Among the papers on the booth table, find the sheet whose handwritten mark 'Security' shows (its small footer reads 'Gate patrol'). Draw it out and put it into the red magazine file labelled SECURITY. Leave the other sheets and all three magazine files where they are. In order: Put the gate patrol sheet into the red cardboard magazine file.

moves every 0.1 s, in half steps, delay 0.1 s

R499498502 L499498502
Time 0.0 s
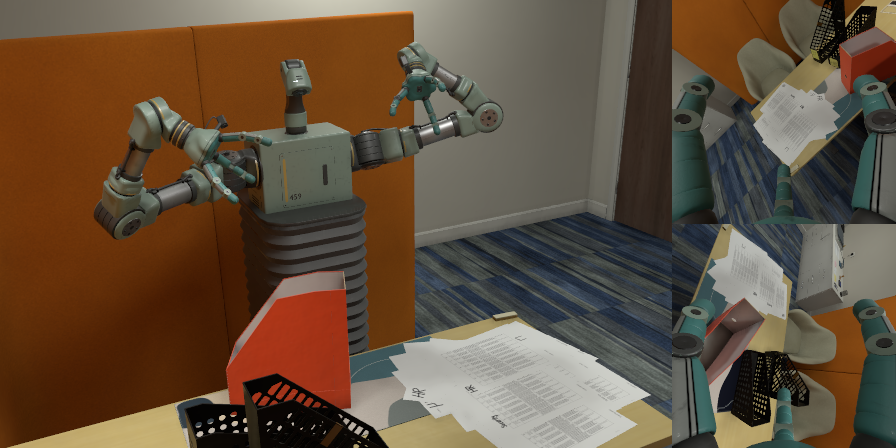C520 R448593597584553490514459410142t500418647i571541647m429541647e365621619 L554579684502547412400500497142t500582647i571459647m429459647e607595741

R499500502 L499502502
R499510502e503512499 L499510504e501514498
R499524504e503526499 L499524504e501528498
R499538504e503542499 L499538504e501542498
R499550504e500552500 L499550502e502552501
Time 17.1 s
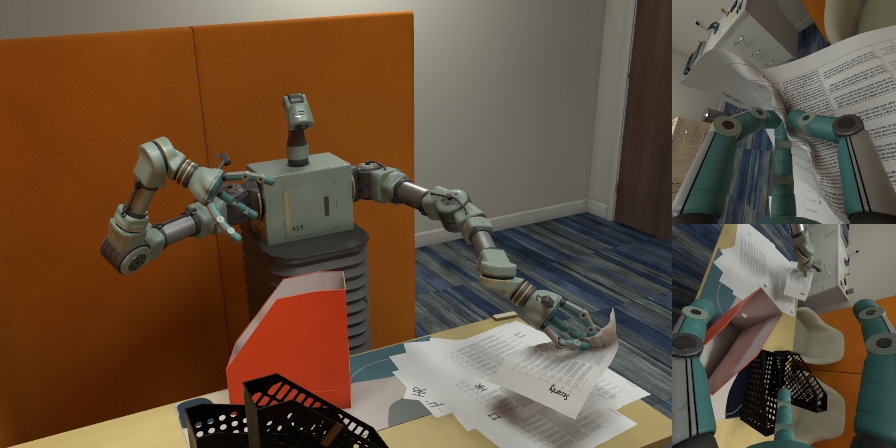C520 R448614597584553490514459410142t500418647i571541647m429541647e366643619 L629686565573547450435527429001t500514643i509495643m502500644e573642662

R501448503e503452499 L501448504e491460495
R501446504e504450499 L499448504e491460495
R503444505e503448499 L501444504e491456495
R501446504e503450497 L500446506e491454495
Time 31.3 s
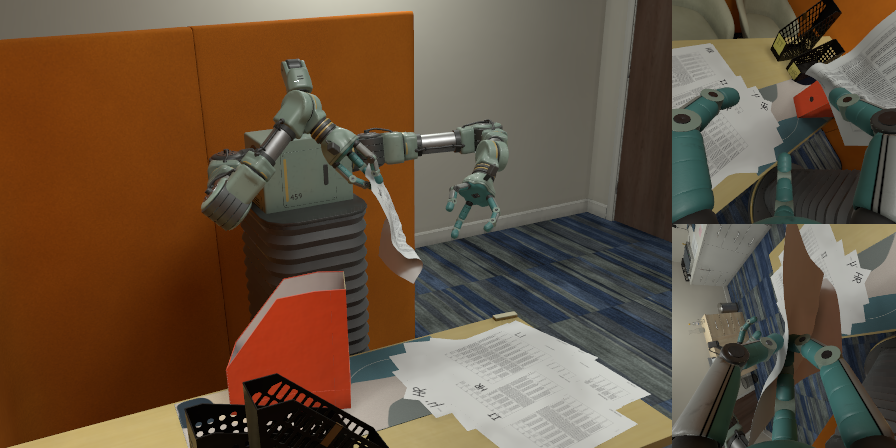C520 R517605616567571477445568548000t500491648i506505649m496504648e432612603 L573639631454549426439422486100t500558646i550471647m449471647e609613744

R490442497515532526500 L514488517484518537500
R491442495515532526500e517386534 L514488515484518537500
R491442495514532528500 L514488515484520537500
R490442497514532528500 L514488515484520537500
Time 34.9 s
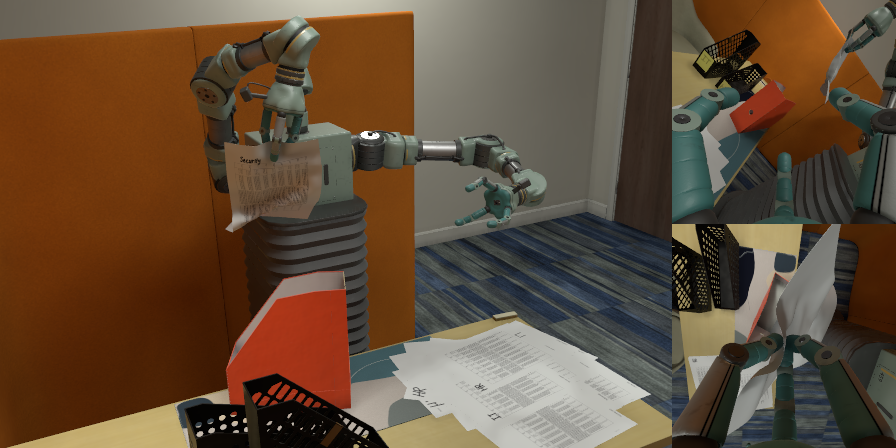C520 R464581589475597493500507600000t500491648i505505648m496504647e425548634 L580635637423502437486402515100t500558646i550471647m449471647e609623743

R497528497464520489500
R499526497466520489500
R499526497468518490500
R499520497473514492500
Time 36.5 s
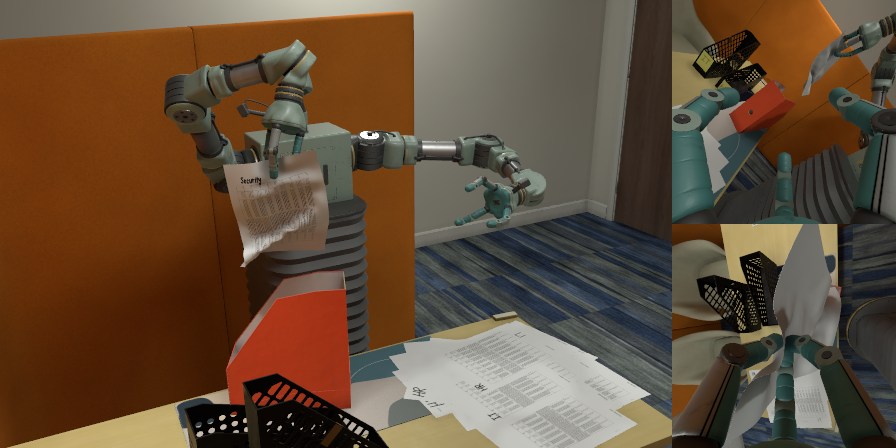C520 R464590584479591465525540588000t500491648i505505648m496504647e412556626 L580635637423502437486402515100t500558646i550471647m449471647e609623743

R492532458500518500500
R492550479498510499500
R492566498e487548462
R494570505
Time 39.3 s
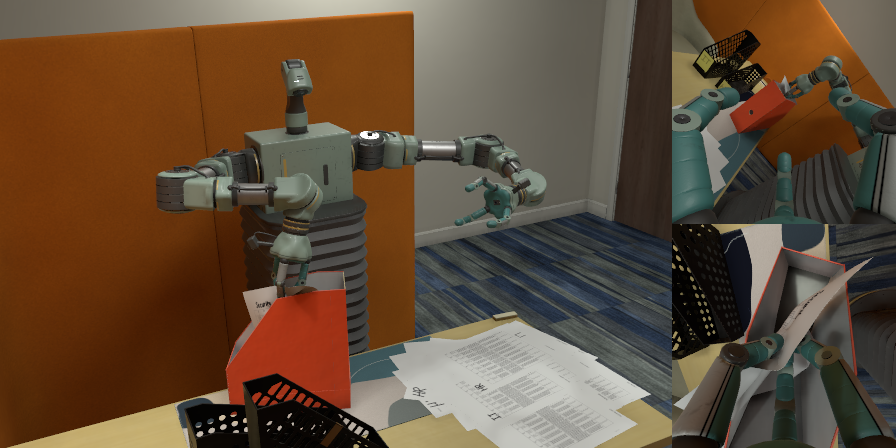C520 R463663586478595479525527593000t500491648i505505648m496504647e405603604 L580635637423502437486402515100t500558646i550471647m449471647e609623743

hold
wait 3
R496500505t500535474i461475458m536477461
R496502511t500520485i475484476m522486478
R496502513t500498496i500498494m497500495
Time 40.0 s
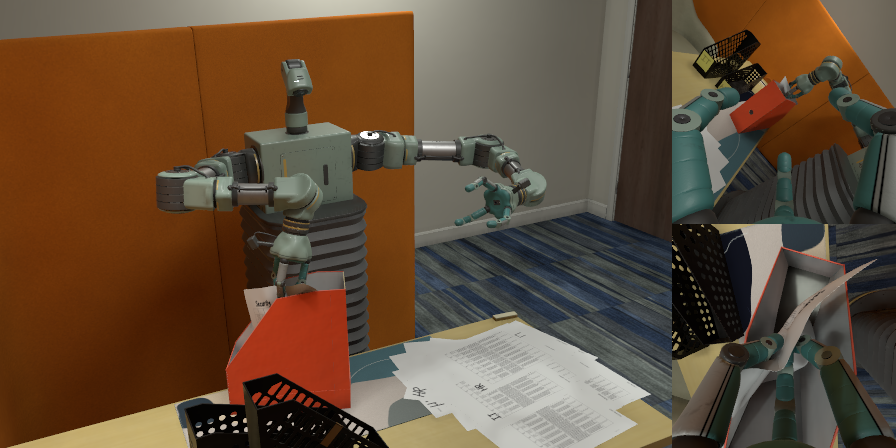C520 R463663586478595479525527593000t500491648i505505648m496504647e405603604 L580635637423502437486402515100t500558646i550471647m449471647e609623743

R496502511t500487498i514506498m484507499
Rt500485500i516508499m482508501
R497496503t500486501
R497472501t500495501i507504501m494504501
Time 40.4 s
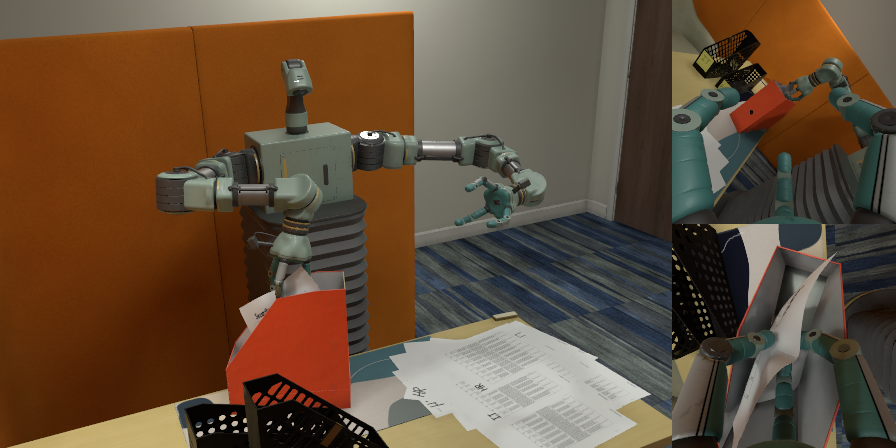C520 R462664588477595479525527593024t500478646i517510646m483510646e405604604 L580635637423502437486402515100t500558646i550471647m449471647e609623743

R497444501t500500501i501501501m499501501
R497410501t500502500
R494388505
R482376511e489428522
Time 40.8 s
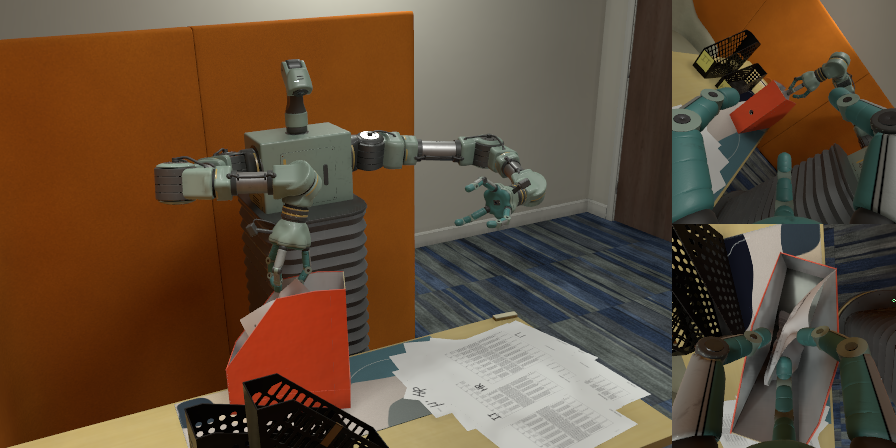C520 R462654588478595479525527593031t500476647i520512647m480512647e405598605 L580635637423502437486402515100t500558646i550471647m449471647e609623743

R464380522
R441398534
R428416543
R431440539
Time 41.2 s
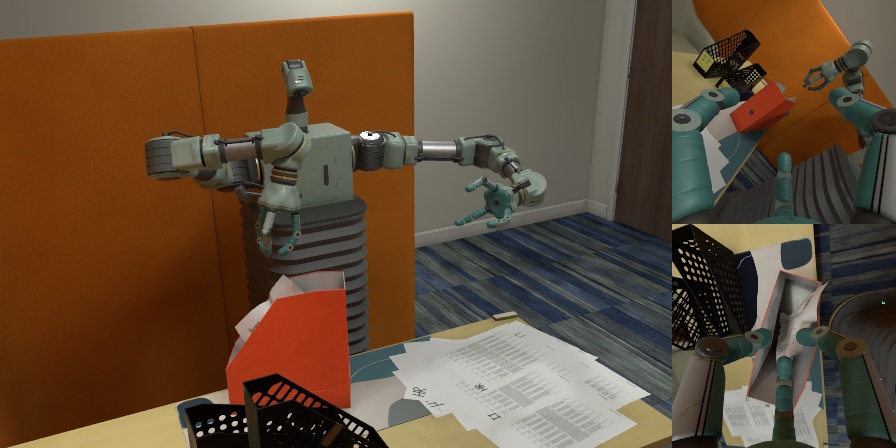C520 R456634592478595479525527593030t500477646i520512647m480512647e400585609 L580635637423502437486402515100t500558646i550471647m449471647e609624743

R446456531
R469476518502500501500
R485488508
hold
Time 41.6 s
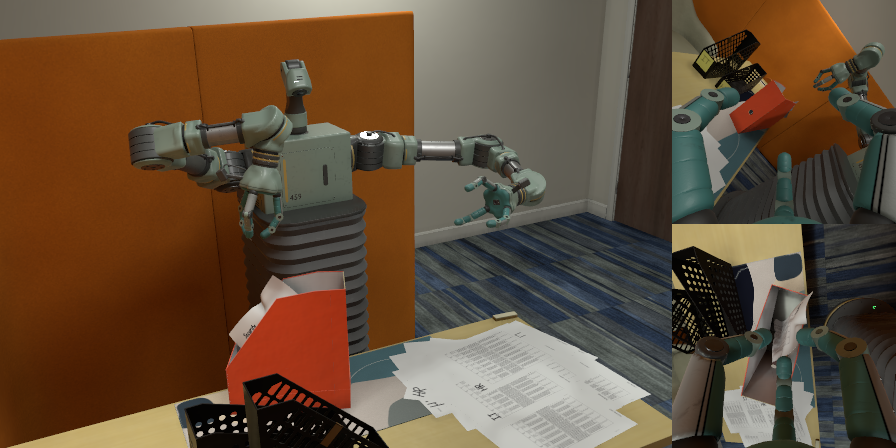C520 R448627597478595479525527593030t500477646i520512647m480512647e391580614 L579635637423502437486402515100t500558646i550471647m449471647e609624743

R497498501
hold
hold
hold
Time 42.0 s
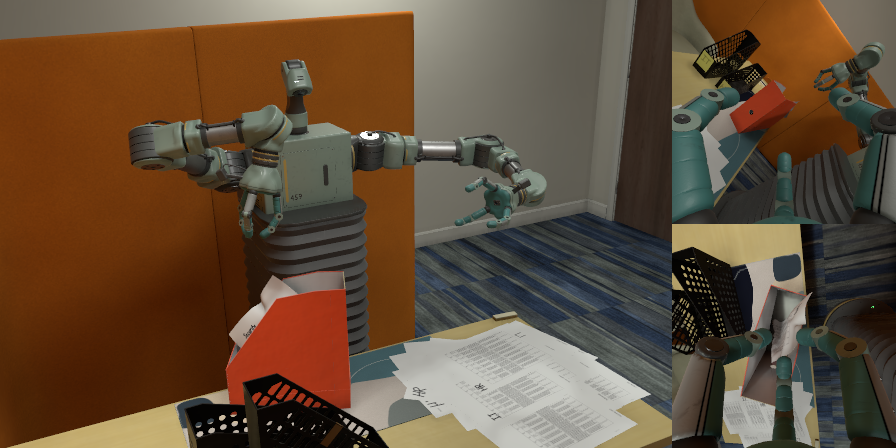C520 R447627597478595479525526593030t500477646i520512647m480512647e391580615 L580635637423502437486402515100t500558646i550471647m449471647e609624743

hold
hold
hold
hold
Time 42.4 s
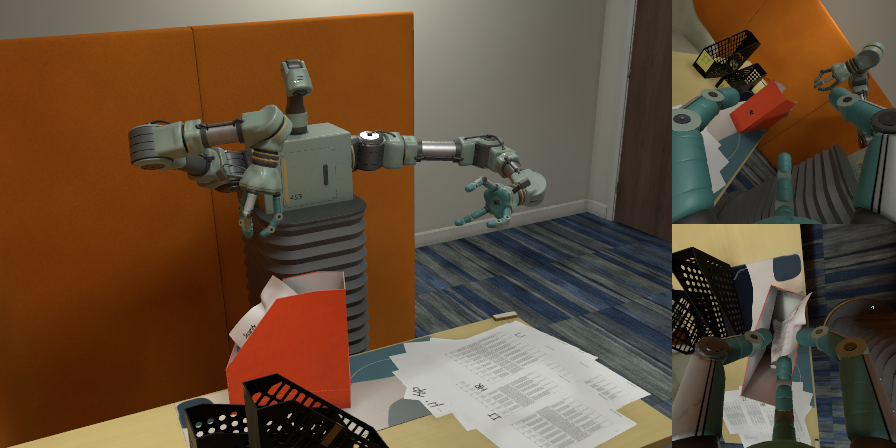C520 R447627597478595479525526593030t500477646i520512647m480512647e391580615 L580635637423502437486402515100t500558646i550471647m449471647e609624743

hold
hold
hold
hold
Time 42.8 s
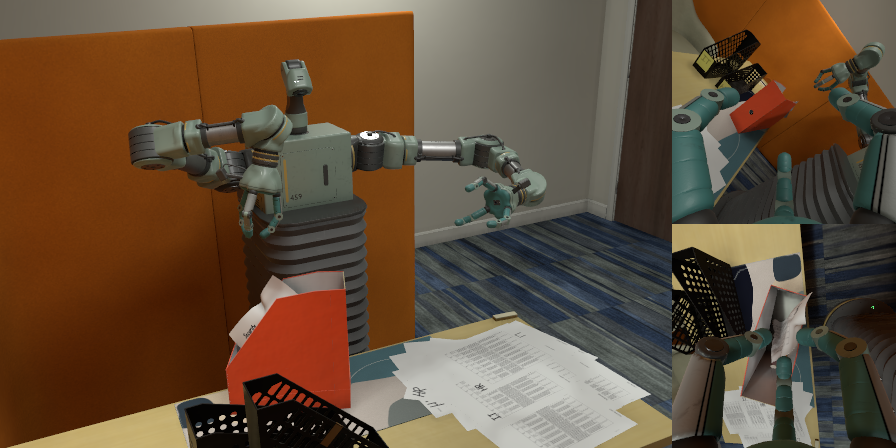C520 R447627597478595479525526593030t500477646i520512647m480512647e391580615 L580635637423502437486402515100t500558646i550471647m449471647e609624743

done
